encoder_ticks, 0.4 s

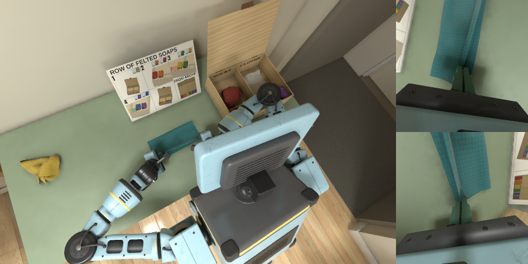R joints 132 14 -110 129 58 -86 31, 425 -33 845, 54 -2 -84, 84 -2 54, 2. L joints 125 69 -106 137 -113 50 160, 436 195 847, 37 -41 -83, -91 0 -41, 2. Torso joints 342. Base. Camera 225 214 1868, 22 -23 -95, -48 -87 10
3552,2211,800,3517,2710,1069,2401,2,3476,2830,839,3609,757,2614,3870,2,342,0,0,2048

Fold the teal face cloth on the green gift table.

3552,2214,797,3525,2709,1060,2408,20,3478,2833,839,3609,757,2628,3873,24,342,0,0,2048
